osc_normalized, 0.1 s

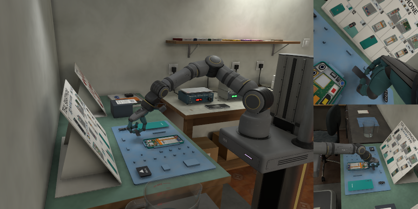R 579 -131 39, 1 0 -100, 100 -3 1, 6, tips 15 25 90, 15 51 92, 5 36 57. Base. Camera 804 749 452, -32 -90 -30, -94 33 1

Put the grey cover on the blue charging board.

[-0.108, 0.037, 0.000, 0.003, -0.003, -0.001, 0.93, 0.000, 0.000, 0.000, 0.000, 0.000, 0.000, 0.000, 0.000, 0.000, 0.000, 0.000, 0.000]
